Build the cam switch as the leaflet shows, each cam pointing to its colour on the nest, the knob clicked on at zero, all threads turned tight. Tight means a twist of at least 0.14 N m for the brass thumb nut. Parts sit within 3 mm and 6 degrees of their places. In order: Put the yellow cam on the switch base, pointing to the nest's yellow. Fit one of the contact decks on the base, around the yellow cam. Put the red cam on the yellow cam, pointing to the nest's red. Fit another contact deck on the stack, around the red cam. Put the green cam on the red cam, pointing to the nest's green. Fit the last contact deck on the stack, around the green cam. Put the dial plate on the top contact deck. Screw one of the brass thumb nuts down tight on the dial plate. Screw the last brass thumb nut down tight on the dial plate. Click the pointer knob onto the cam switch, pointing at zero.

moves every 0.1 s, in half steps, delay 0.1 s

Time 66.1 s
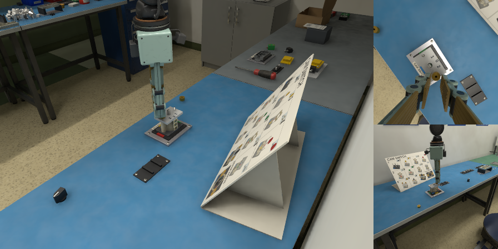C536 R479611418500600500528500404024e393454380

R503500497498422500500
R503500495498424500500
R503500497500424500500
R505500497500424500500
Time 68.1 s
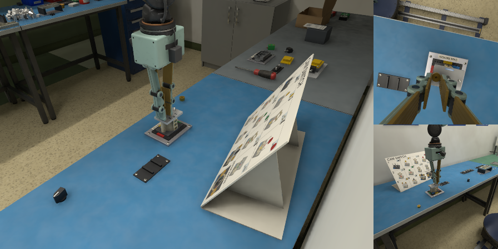C536 R483613417500600500555500584020e396457381

R500500500500512500495
R498502498500544500500
R497502497500572500500
R497502497500582500500
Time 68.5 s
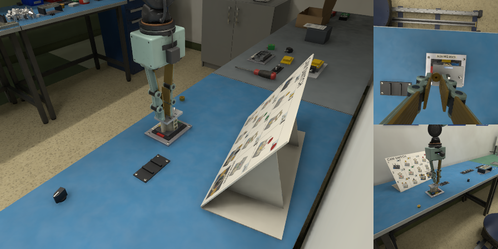C536 R482613417500600500572500569020e396456380

R497502497500580500500
R496502499500580500500
R496502499500580500500
R496502501500580500500
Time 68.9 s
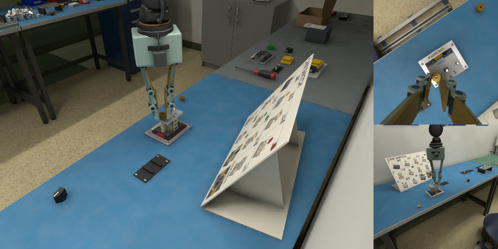C536 R481613416501600500599499513020e395456380

R496502501500578500500
R496502501500576500500
R495502503502576500500
R497502503502578500500
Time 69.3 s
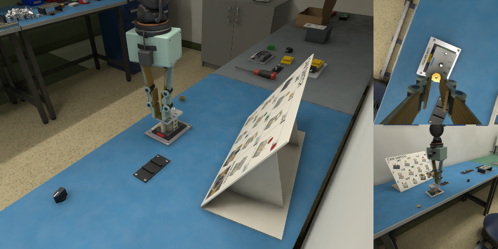C536 R480613416501600500589499455020e395455380

R497502503500578502500
R497502505500576502500
R499502506500576500500
R499502504502576500500
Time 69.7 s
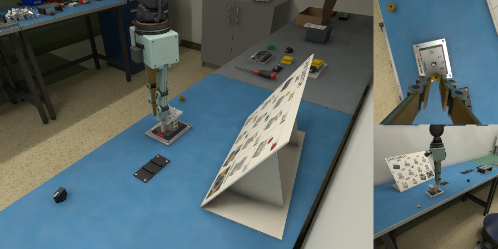C536 R479613417500600499548499413020e394455381

R499502504502576500500
R501502504502578500500
R501502506500578500500
R501502504500576500500
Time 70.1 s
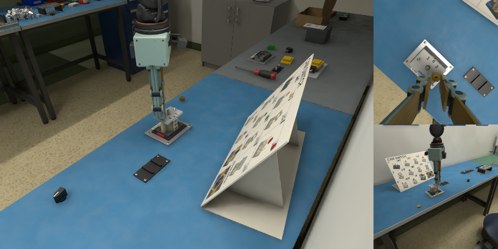C536 R479613419500600500491500400020e394455381

R503502505500576498500
R503502505500576500510
R503502503502558500505
hold
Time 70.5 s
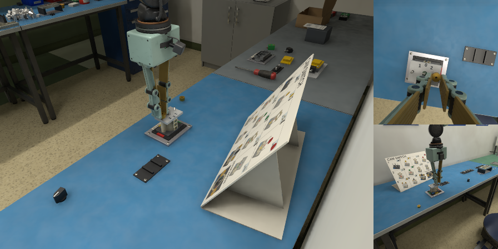C536 R480614420500600499438499421025e395456382

R500500500500504498500
hold
R498494500500478500500
R499486496500446500500
